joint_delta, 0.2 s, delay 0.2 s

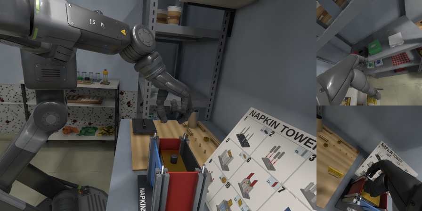R joints 71 116 -74 132 67 -53 47, 298 -484 223, 4 -3 -100, 94 -33 5, 28, tips 16 25 124, 24 68 125, 7 68 125, -10 40 65, -21 39 58. L joints -5 89 48 116 91 -95 25, 339 426 400, 0 0 -100, -100 0 0, 96, tips 15 12 123, 21 -106 124, 4 -106 125, -13 -107 122, -28 -104 102. Torso joints 337. Base. Camera 39 -859 399, 46 83 -30, 88 -46 9

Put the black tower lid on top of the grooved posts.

R469297511510360380690499t500500500i500500500m500500500r500500501l500500502 L502498502501500497500500 B500500500
